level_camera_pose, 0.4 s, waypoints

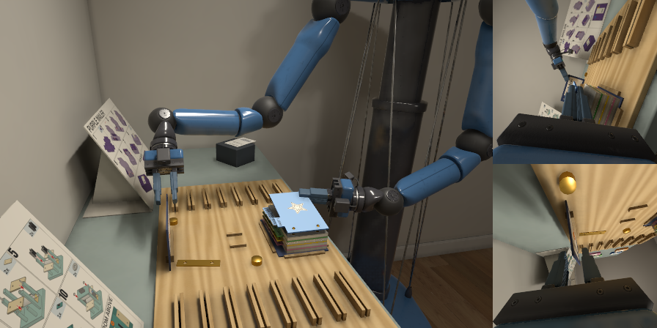R -189 372 733, 16 67 -72, 98 0 22, 28. L 157 400 816, -100 -4 8, -3 99 13, 2. Base. Camera 489, 0 36 93, 100 -1 0
R453593433516567428598500522028 L539600454400496508497599513002 B500500500

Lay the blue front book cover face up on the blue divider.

R453596434516567428598500522028 L539600454400496508497599513000
